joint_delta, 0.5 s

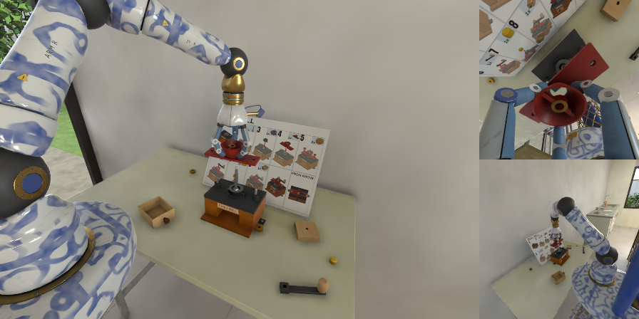R joints -25 39 -55 94 32 66 120, 523 -111 236, -3 -2 -100, -92 -38 3, 42, tips 0 -29 145, 25 14 145, -26 14 145. Torso joints 586. Base. Camera 7 -428 530, 77 43 -47, 50 -86 3

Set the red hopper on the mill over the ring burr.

R540543524523539447490485t500509497i488492495m512492495 B500500500
